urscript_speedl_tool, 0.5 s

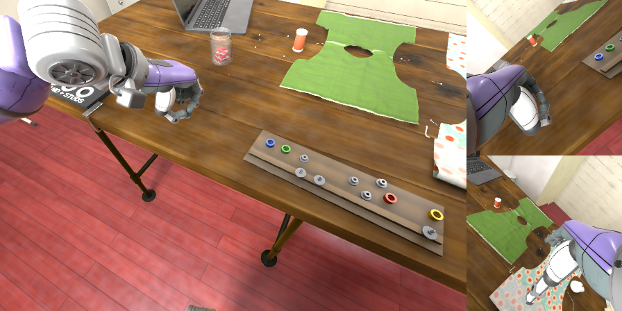R 421 44 239, 0 100 0, 20 0 98, 96, tips 15 -12 123, 21 106 124, 4 106 125, -13 107 122. L -92 303 312, 5 100 6, -60 8 -79, 0, tips 17 -37 106, 19 -54 107, 6 -44 70, -10 -41 62. Base. Head 11 55. Camera 355, 0 82 57, 100 0 0

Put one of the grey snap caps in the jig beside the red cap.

speedl(in_tool([0.000, 0.000, 0.000, 0.00, 0.00, 0.00]), a=5) # right
rq_move(0) # right
set_thumb([0.000, 0.000, 0.000]) # right
set_index([0.000, 0.000, 0.000]) # right
set_middle([0.000, 0.000, 0.000]) # right
set_ring([0.000, 0.000, 0.000]) # right
speedl(in_tool([-0.228, 0.047, -0.004, -0.01, -0.03, -0.30]), a=5) # left
rq_move(255) # left
set_thumb([0.000, 0.000, 0.000]) # left
set_index([0.000, 0.000, 0.000]) # left
set_middle([0.000, 0.000, 0.000]) # left
set_ring([0.000, 0.000, 0.000]) # left
set_base([0.000, 0.000, 0.000])
set_head([0.00, 0.00])
